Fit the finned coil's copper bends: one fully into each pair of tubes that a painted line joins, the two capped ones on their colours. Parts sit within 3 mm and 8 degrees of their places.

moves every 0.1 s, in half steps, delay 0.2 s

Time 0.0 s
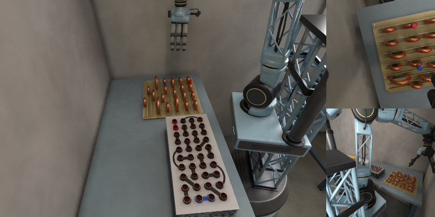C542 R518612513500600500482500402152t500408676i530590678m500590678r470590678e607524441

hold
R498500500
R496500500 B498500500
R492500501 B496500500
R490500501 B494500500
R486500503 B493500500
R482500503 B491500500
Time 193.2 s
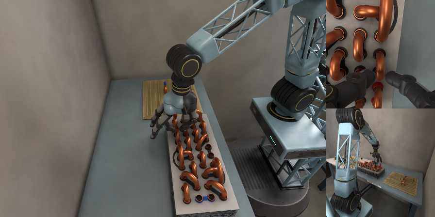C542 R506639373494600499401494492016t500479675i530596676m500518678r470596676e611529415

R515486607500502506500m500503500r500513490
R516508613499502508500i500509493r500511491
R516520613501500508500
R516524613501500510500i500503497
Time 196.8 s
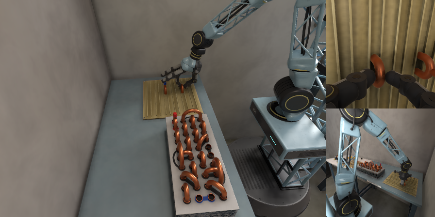C542 R520666483466594498406466493013t500481676i530625657m500517679r470624657e619526436

Rt500510495i500493506m500483492r500493506
Rt500513494i500493506m500479490r500493506
R500496500i500493506m500480491r500492506
R500484500t500513495i500492506r500492506
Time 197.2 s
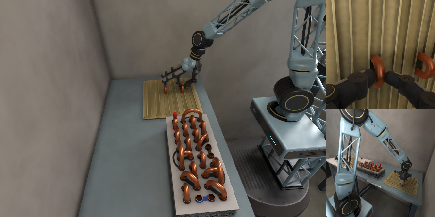C542 R520666483466594498406466493010t500482675i530620661m500515678r470619661e619526436

R498468496i500492506r500492506
R491442483i500492506r500492505
R482422469i500492505r500492505
R470422444r500492505
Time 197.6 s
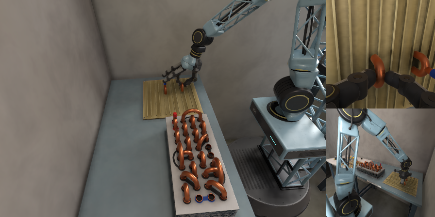C542 R520660481466594498406466493010t500482675i530611668m500515678r470610668e623525435

R463436421i500497502r500492505
R460452403i500496502r500492504
R463460397
R467466394i500497501r500496502
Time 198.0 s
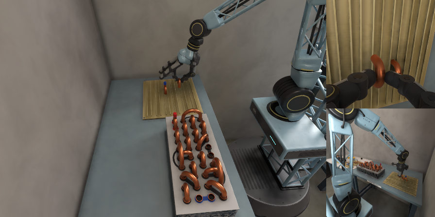C542 R514647469466594498406466493010t500482675i530606671m500515678r470602673e629524432

R473468392498498500500i500497501r500496502
R479468390i500496502
R485468389i500495502
R491468389i500495502
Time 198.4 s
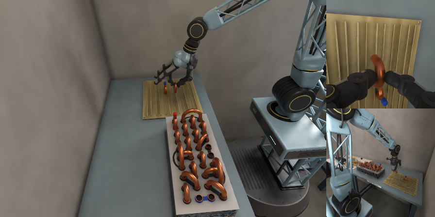C542 R508640448466594498406466493010t500482675i530601673m500515678r470596676e633524429

R497468390500500498500
R503468390i500497501
R509468388
R517468391498498500500
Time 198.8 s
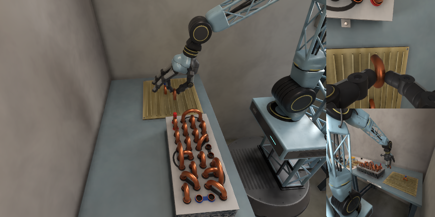C542 R507633422467594498406467493010t500482675i530596676m500515678r470595676e637524427

R519468391
R525468391
R531468394
R539470396
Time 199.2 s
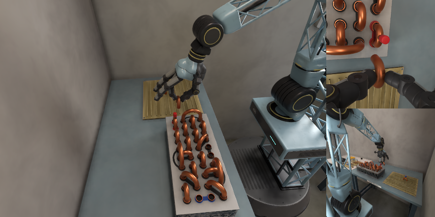C542 R510627402467594498406467493010t500482675i530594676m500515678r470595676e640523426

R543470399
R549472399
R555478401
R560494406500498498500
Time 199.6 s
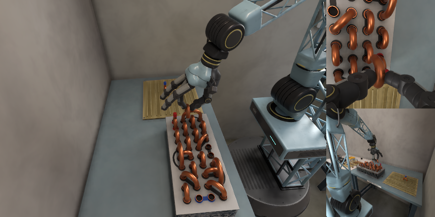C542 R520620378467594497406466493010t500482675i530594676m500515678r470595676e645523426

R562516410
R557548424
R548572443
R530584466
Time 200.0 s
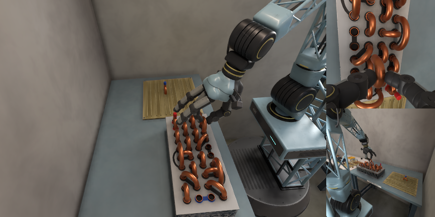C542 R531621362467594498406467492010t500482675i530594676m500515678r470595676e646523425

R515582483
R506562494
R504538498
R502516500
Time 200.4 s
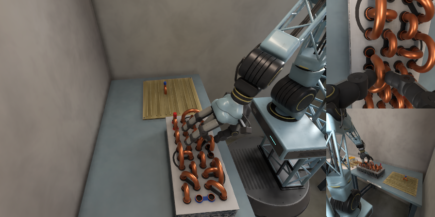C542 R536638355467594498406467492010t500482675i530594676m500515678r470595676e642523423

hold
hold
hold
R500502500t500519491i500502499m500471485r500502499
R500506500t500524488m500463480r500501499
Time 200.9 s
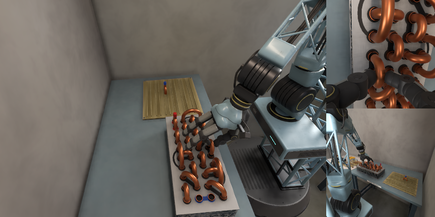C542 R537641355467594497406467492010t500482675i530594676m500515678r470595676e640523422

R500510502t500525488i500501500m500463479
R500510502r500499500
R500510500i500499501
R500512500
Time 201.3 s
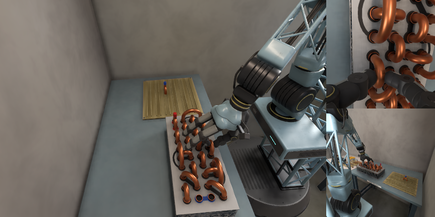C542 R537642355467595497406467492009t500483675i530596675m500514677r470596676e639524422

R500512500
R500512500
R502512500
R502514500
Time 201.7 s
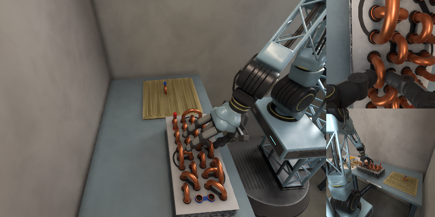C542 R536644355467594497406467492008t500483675i530595676m500515677r470595676e638524421

R500514500
R500510500
hold
hold
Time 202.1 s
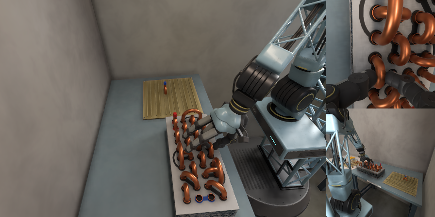C542 R537646355467594497406467492008t500483675i530595676m500515677r470595676e638524421

R500502500t500518492m500471486
R500500500t500506498m500489497
R500498500t500499500m500500501
R500496500m500501500
R500486500t500500499
R498468502t500500499m500500499
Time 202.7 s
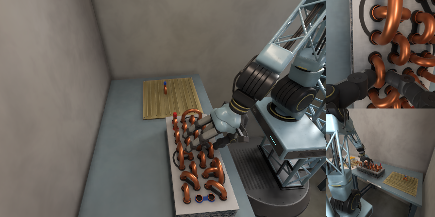C542 R537645355467594497406467492012t500481675i530595676m500517679r470595676e638524421

R495438512t500498499m500502499
R490418527t500493500i500510495m500507500r500510495
R482422557500500498500t500489501i500517491m500511500r500517491
R472442582500500496500t500488501i500523486m500512500r500517491
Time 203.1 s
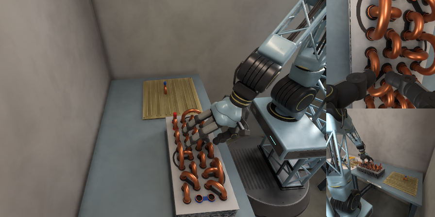C542 R536637357467594497406467492013t500480675i530595676m500517677r470595676e641523422

R465470600500502494500t500492501i500519487r500516489
R465490608500502494500m500505500r500514489
R465504610500500494500i500508493r500511491
R465510610501500492500r500508494
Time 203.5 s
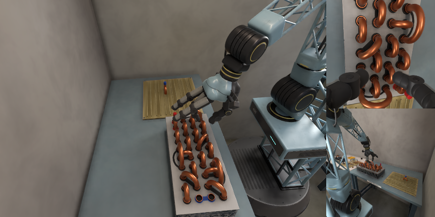C542 R530627374470595497405470492036t500469676i530618663m500529677r470614665e648523426

R465510610503502492500t500499500
R463512610503502492500
R463510610502502494500i500501499
R463510610503500492500
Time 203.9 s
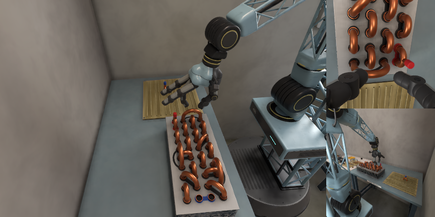C542 R523628396475597497403475492038t500468676i530624658m500530678r470625657e646523427

R463510610503500492500
R463510610501502492500
R465510610500502494500
R463510610502500494500
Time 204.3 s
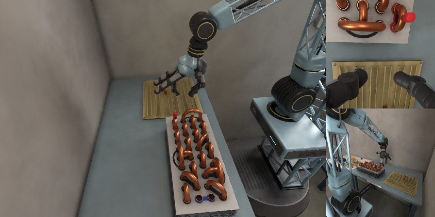C542 R515630419480598498402480492039t500468676i530625657m500530678r470625657e639523427

R463510608503500492500
R463510608503502492500
R463512610503502492500
R465512610500500494500
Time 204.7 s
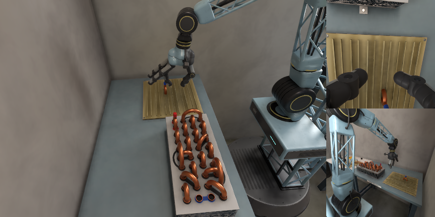C542 R508633441486599498401486493039t500468676i530625657m500530678r470625657e627525428

R463514610500500494500e427518511
R465518608502502496500
R465534600502502496500
R470552592
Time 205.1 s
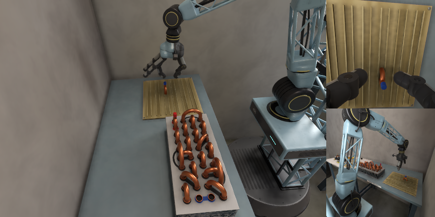C542 R500635463491600498401491493039t500468676i530625657m500530678r470625657e613528431

R478566567502500498500
R487570539
R495556516
R500538506
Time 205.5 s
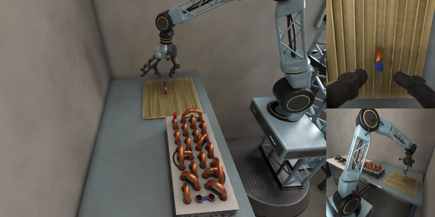C542 R495648480493600499400493493039t500468676i530625657m500530678r470625657e596534436

R500518498
hold
hold
hold
